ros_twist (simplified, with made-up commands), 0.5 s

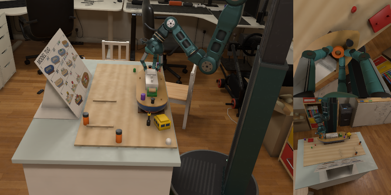R 415 -8 107, 2 -2 -100, -82 -57 0, 27, tips 0 -37 154, 13 7 153, -12 7 152. Base. Camera 105 1292 716, 21 -84 -51, -96 -28 6

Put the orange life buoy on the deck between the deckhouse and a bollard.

twist: {linear: {x: 0.001, y: 0.000, z: -0.015}, angular: {x: 0.00, y: 0.00, z: 0.00}}
gripper: {position: 0.012}
thumb: {thumb_x: 0.000, thumb_y: 0.000, thumb_z: 0.000}
index: {index_x: 0.000, index_y: 0.000, index_z: 0.000}
middle: {middle_x: 0.000, middle_y: 0.000, middle_z: 0.000}
cmd_vel: {linear: {x: 0.000, y: 0.000}, angular: {z: 0.000}}
